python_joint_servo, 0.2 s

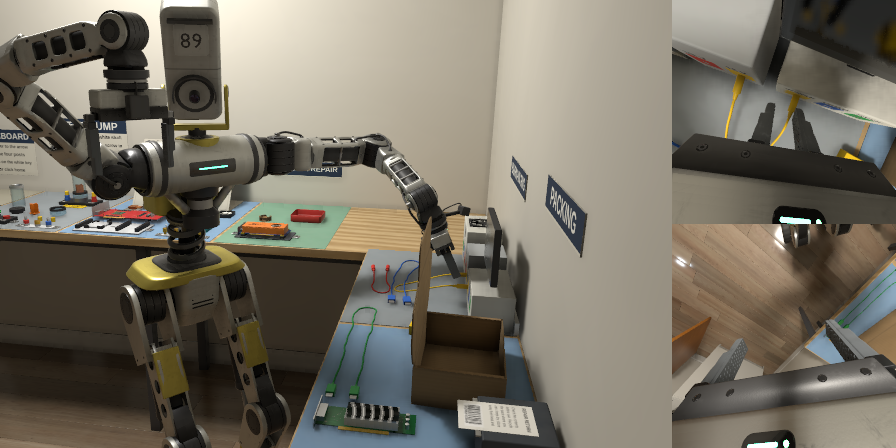R joints -16 136 42 94 -44 102 -148, 370 -284 428, 0 0 -100, 0 100 0, 110. L joints 89 81 -105 102 -120 67 78, 440 495 81, 29 32 -90, 73 -68 -1, 26. Torso joints 404. Base. Camera 1325 -649 596, -74 62 -27, 64 77 1
right.servo_j([-0.280, 2.368, 0.734, 1.633, -0.772, 1.773, -2.578])
right.gripper.move(0.110)
left.servo_j([1.553, 1.412, -1.834, 1.788, -2.091, 1.176, 1.360])
left.gripper.move(0.026)
torso.move(0.404)
base.move(0.000, 0.000, 0.000)

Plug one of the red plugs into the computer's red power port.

left.servo_j([1.548, 1.487, -1.809, 1.928, -2.124, 1.351, 1.656])
